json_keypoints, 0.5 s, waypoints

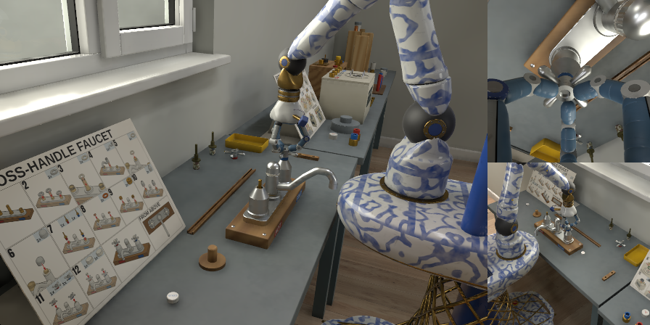R 412 -53 144, 1 0 -100, 97 25 1, 18, tips 0 -22 130, 13 7 130, -13 7 130. Base. Camera 127 1008 556, 33 -86 -38, -93 -37 5
{"arm": {"points": [410.5, -53.5, 264.4, 393.1, -58.1, 144.2, 430.2, -48.6, 144.6], "thumb": [0.0, -21.6, 130.1], "index": [13.0, 7.1, 130.0], "middle": [-13.3, 7.1, 129.9]}, "base": [0.0, 0.0, 0.000]}

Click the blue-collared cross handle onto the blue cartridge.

{"arm": {"points": [410.6, -53.6, 268.5, 400.6, -56.0, 148.4, 422.5, -50.4, 148.6], "thumb": [0.0, -11.9, 126.1], "index": [-0.3, 0.1, 121.6], "middle": [-1.2, 0.0, 122.4]}, "base": [0.1, 0.0, 0.000]}
